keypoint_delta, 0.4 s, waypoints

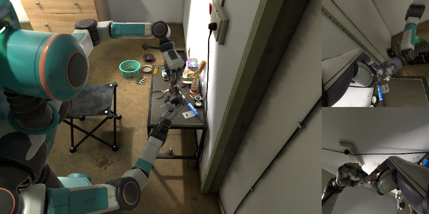R 53 621 708, -19 -60 78, 97 0 24, 2, tips 15 39 120, 25 63 123, 5 47 117, -7 29 64, -17 31 56. L 49 582 717, 4 99 -13, -51 13 85, 6, tips 14 -36 122, 25 -60 122, 6 -54 122, -8 -29 66, -17 -30 58. Camera 1223, 0 72 70, 100 0 0

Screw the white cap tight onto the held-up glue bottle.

R499501504476499493523499505t501487501i499512500m501517504r499501506l500499506 L499502504503500495497501505t504490497i498508498m500499500r500500498l501499499
